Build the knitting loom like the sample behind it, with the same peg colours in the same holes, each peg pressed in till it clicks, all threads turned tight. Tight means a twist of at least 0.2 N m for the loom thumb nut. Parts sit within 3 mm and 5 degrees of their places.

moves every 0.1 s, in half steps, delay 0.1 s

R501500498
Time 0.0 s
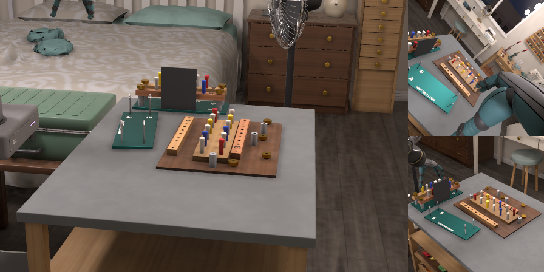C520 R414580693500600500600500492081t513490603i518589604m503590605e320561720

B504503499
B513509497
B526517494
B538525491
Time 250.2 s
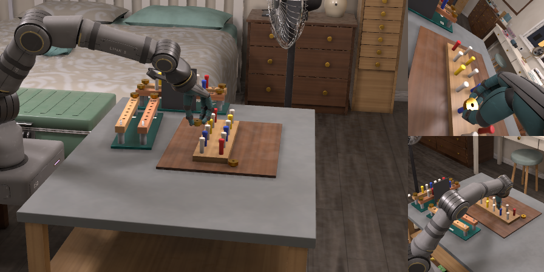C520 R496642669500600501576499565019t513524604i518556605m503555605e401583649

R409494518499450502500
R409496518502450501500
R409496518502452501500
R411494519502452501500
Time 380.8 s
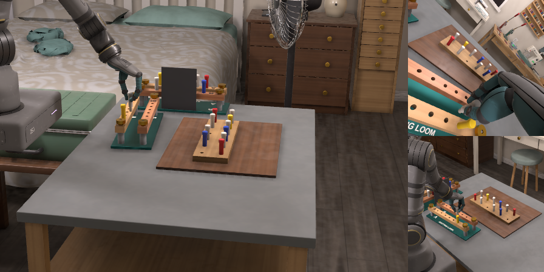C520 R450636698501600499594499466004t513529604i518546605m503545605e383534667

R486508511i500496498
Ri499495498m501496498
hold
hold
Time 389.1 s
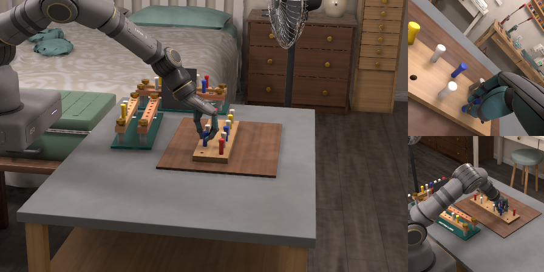C520 R503653669500600500594500466004t513532604i518548605m503549605e418563647

R497458501t500506498
R490436506
R475428514500502500500
R449436535500506500500e460448509
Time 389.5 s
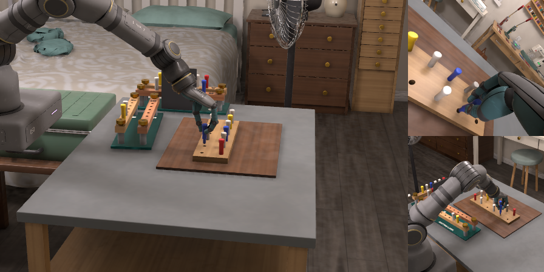C520 R502647669500600500594500466004t513532605i518548605m503549605e416560647

R426452551500508500500
R406470565499510502500
R396482571499510502500t500508497
R390488575501512503500t500509496i499495498
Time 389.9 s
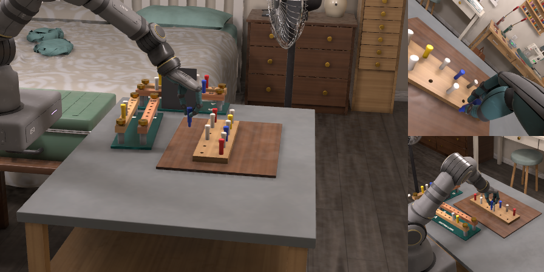C520 R490639678500600500592500462004t513532604i518548605m503549605e409551650

R388490574502512501500t500510496i499494498m501496498
R387490576500512500500e457460541
R389490577500512500500
R390490575499512502500
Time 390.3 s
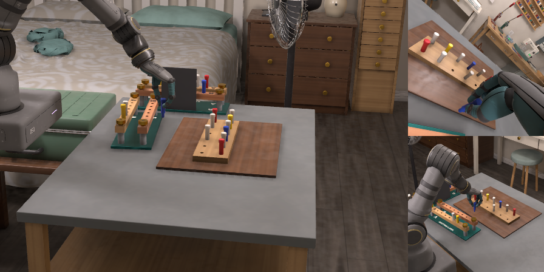C520 R472637691500600500590500456004t513532604i518548605m503549605e401543658

R393492572499510502500
R407494563499510502500
R421496552
R440500540501506503500
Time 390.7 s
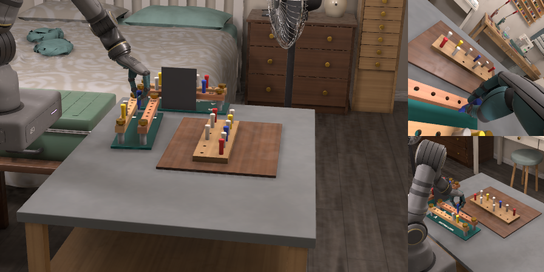C520 R455636702500600500587500451004t513532604i518548605m503549605e395539665

R457504528502504501500t500506499i500496499
R473506518
R487508509500502500500
Rt500507498m500497499
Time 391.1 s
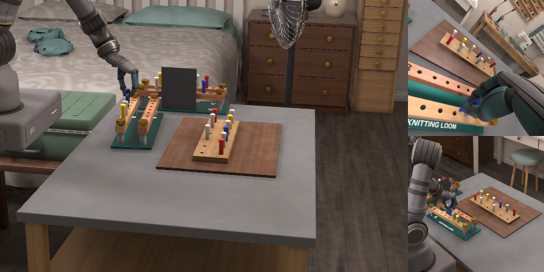C520 R448637707500600500586500449004t513532605i518548605m503549605e393538668

hold
hold
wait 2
R502500501
R501504503
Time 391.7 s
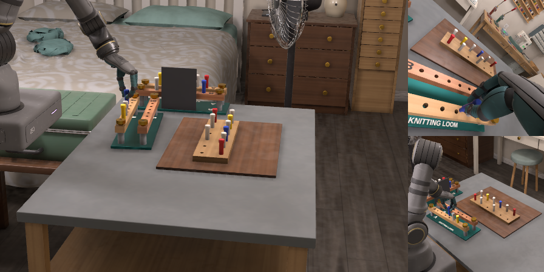C520 R447637708500600500586500448004t513532605i518548605m503549605e394538668

R501508503
R500510500
R501512498
R499512497
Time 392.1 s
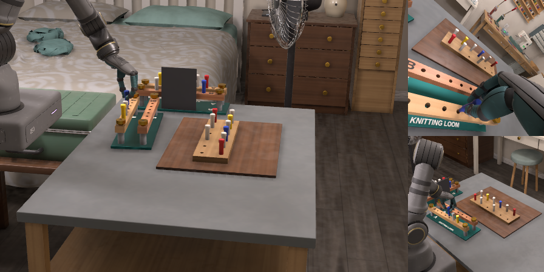C520 R447638708500600500586500448004t513532605i518548605m503549605e395539668

R501514498
R501512498
R501512498
R501510498
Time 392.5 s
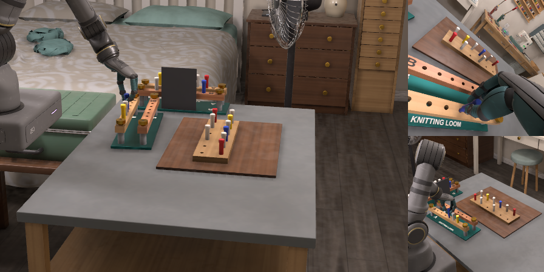C520 R447640708500600500586500448004t513532605i518548605m503549605e397540668

hold
Rt500508497m501496498
Rt500509497i499495498
Rt501510496i499494498m500495498
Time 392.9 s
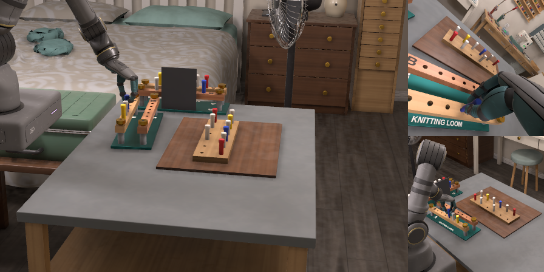C520 R447641708500600500586500448004t513532605i518548605m503549605e398540668

hold
Rt501512496i499493498m500495498
R498508499t501514495i499491497m501494498e512508495
R498514499t501515494e516510495
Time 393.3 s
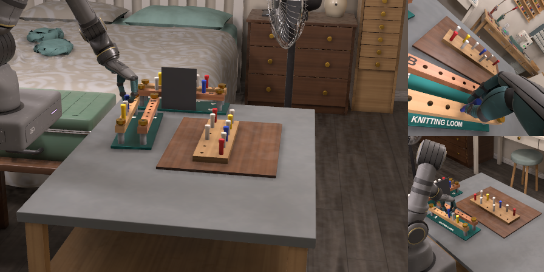C520 R447642708500600500586500448003t513532604i518548605m503549605e398540668

R498520499i500491496m501494497
R500522500
R500524500
R500524500
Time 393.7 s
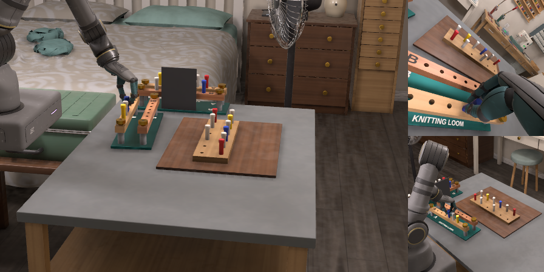C520 R447643708500600500586500448003t513532604i518547605m504549604e401542668

R500518500
Rt502515494m500495499
hold
R501514498
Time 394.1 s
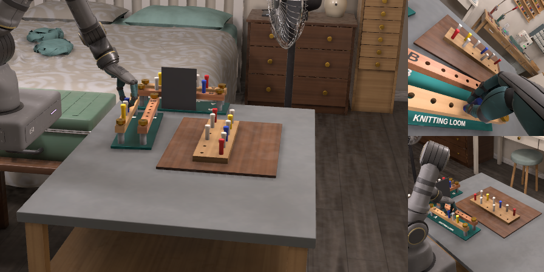C520 R447645708500600500586500448002t513533604i518546604m504550604e402543668

Rm501493498
hold
Rt500507498i499498499m500496499
R499506497t499500500i500501500m499500500
R499504497t500499500m500501500
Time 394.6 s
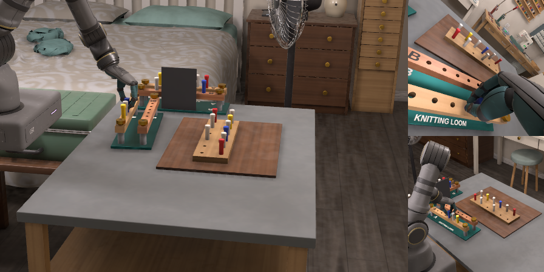C520 R447645709500600500586500448000t514534604i518544604m503550605e403543668

R499502497t500499500i500502500m500502500
R499498497t500498500i500503501m500502500
R499496497t499497500i500504501m500503500
R500494496t499488500i500512501m500509500
Ri500516501m501510500
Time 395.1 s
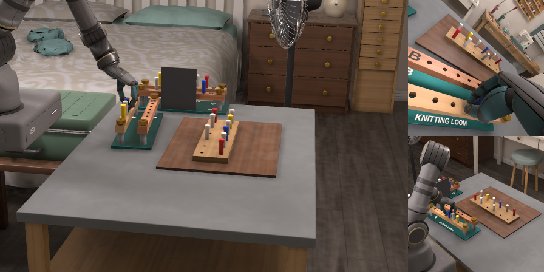C520 R447645709500600500586500448006t514532604i518546604m503553605e402543668

R502484496t499490501i499516501m501506500
R504464497i500506501m501500500
R514444494500498500500i500500501m500498500
R529434485500496500500i500497500
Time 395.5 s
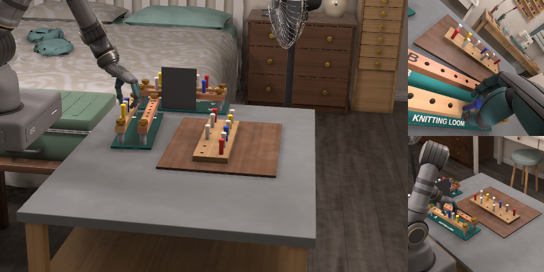C520 R447643708500600500586500448029t513520604i518562605m504561605e400541668

R555440474500494500500
R582458460502492501500
R605476449502490501500e524514465
R619490443500490500500e545528458
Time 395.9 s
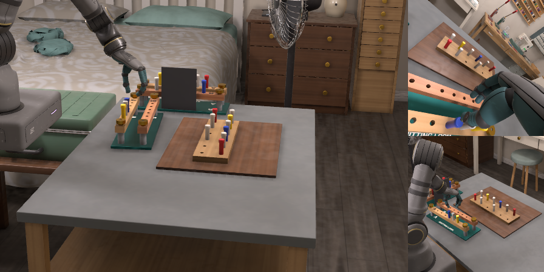C520 R455633705500600500587500451028t513519605i518560605m503560605e394538666

R626496439500490500500e554538458
R627500437500490500500e555542460
R627502437501490498500e556546463
R627502437501488498500e557552466
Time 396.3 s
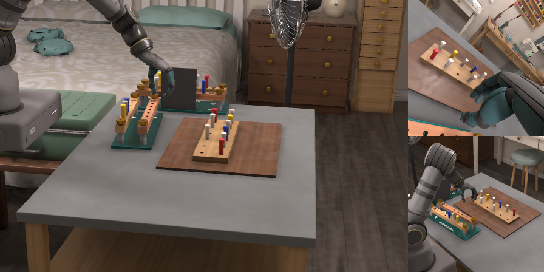C520 R474632696499600500590501456028t513519605i518559605m503560605e401543659

R623506440499488497500e557556470
R614514445499490497500e555560474
R594532455499492497500
R570550467501492498500
